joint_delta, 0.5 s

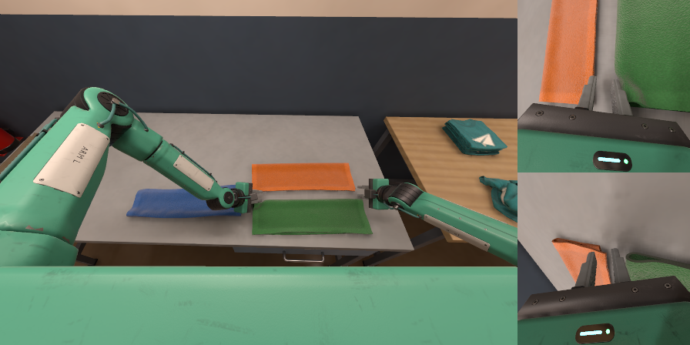R joints 15 69 -50 103 -141 31 134, 536 -432 834, 57 14 -81, -82 0 -58, 24. L joints 85 14 -146 103 154 34 76, 515 -2 831, 42 -61 -67, -81 7 -58, 24. Torso joints 762. Base. Head 0 54. Camera 128 -2 1543, 58 0 -81, 0 -100 0

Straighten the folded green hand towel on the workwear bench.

B491496500
